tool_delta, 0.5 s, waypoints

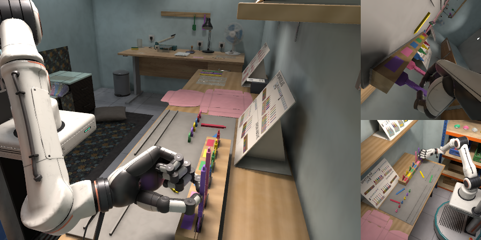R 61 359 416, 97 1 -24, 24 -2 97, 2, tips 25 49 155, 26 82 157, 9 64 89, -14 61 80, -31 59 73. Base. Camera 1315, 1 42 91, 100 -3 0

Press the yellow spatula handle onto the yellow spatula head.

R501499500500501499506t500497500i499506499m500499508r500498504l501498503 B500500500
